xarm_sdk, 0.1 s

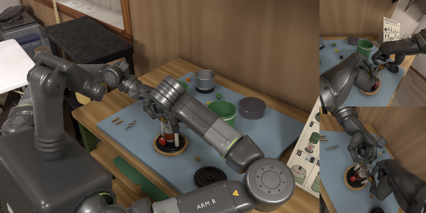R 438 -34 109, 0 0 -100, 88 48 0, 3, tips 12 34 107, 22 60 110, 6 45 70, -10 41 62, -22 41 56. L 433 21 114, -34 -75 -57, -91 42 -1, 0, tips 20 -41 104, 19 -53 105, 7 -43 69, -10 -41 61, -22 -40 56. Base. Camera -84 -587 745, 52 62 -59, 74 -67 -6
right.set_servo_cartesian([438.2, -33.7, 108.9, -179.8, 0.2, 118.6])
right.set_gripper_position(26)
right.move_thumb(12.3, 34.5, 106.6)
right.move_index(21.7, 60.2, 109.7)
right.move_middle(6.0, 44.7, 69.9)
right.move_ring(-10.1, 41.4, 61.9)
right.move_little(-21.8, 40.7, 55.8)
left.set_servo_cartesian([433.3, 21.1, 113.9, -179.0, -54.9, -115.6])
left.set_gripper_position(0)
left.move_thumb(19.5, -41.0, 104.0)
left.move_index(19.4, -52.9, 104.8)
left.move_middle(6.7, -43.4, 68.7)
left.move_ring(-10.1, -40.7, 61.3)
left.move_little(-21.7, -39.8, 55.5)
base.move(0.0, 0.0, 0.0)

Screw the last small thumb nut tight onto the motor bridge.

right.set_servo_cartesian([437.8, -33.4, 108.0, -179.8, 0.2, 118.6])
right.set_gripper_position(0)
right.move_thumb(20.3, 41.5, 102.6)
right.move_index(19.9, 52.1, 104.7)
right.move_middle(6.0, 44.7, 69.2)
right.move_ring(-10.1, 41.4, 62.0)
right.move_little(-21.1, 40.8, 55.0)
left.set_servo_cartesian([432.2, 20.7, 106.9, -180.0, -54.9, -114.8])
left.set_gripper_position(2)
left.move_thumb(17.5, -40.2, 105.0)
left.move_index(19.3, -53.6, 106.8)
left.move_middle(6.6, -43.6, 68.4)
left.move_ring(-10.1, -40.7, 61.4)
left.move_little(-21.3, -39.9, 55.6)
base.move(0.1, -0.1, 0.0)
